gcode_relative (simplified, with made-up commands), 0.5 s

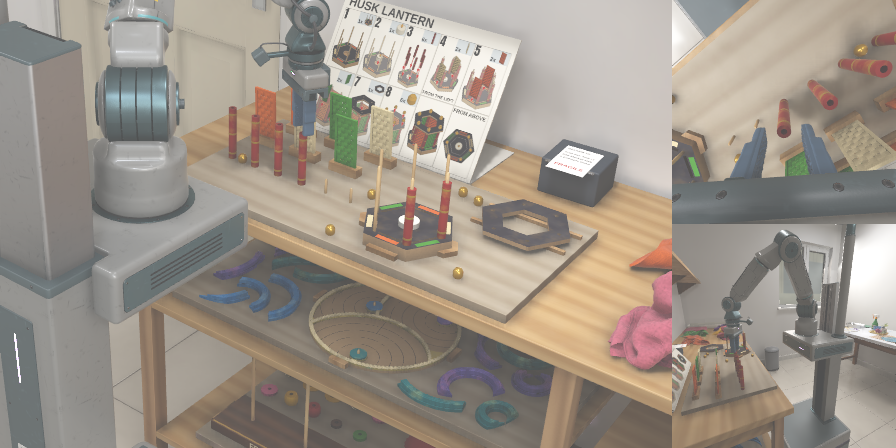R 505 18 144, 1 0 -100, 50 87 0, 36. Base. Camera -1044 -1118 1027, 72 49 -50, 58 -81 5

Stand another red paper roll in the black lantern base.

G91 G1 X0.2 Y0.4 Z-20.6
